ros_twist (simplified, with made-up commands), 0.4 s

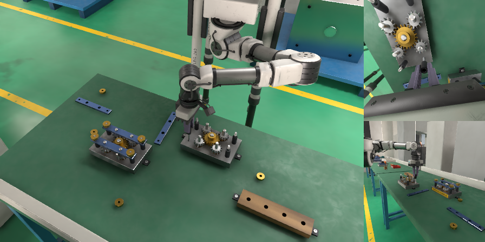R 600 -41 108, 1 0 -100, 99 -16 1, 16. Base. Camera 1276 162 887, -65 -22 -73, -31 95 -1

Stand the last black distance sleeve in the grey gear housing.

twist: {linear: {x: -0.001, y: 0.001, z: -0.089}, angular: {x: 0.00, y: 0.00, z: -0.02}}
gripper: {position: 0.010}
cmd_vel: {linear: {x: 0.000, y: 0.000}, angular: {z: 0.000}}
